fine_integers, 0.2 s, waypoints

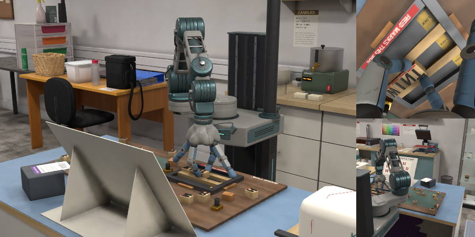R 459 242 46, 1 1 -100, 100 0 1, 29, tips 0 -23 157, 119 0 143, 0 24 158, -120 0 142. Base. Camera 1594 1189 585, -71 -66 -24, -68 73 -1
45904,24164,4576,22142,22249,284,2879,0,-2331,15713,11921,0,14250,0,2448,15766,-12025,0,14160,0,0,0

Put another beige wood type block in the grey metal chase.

45921,24129,4485,22135,22242,282,3185,0,-2631,15713,11907,0,14292,0,2648,15766,-12017,0,14188,-2,0,0
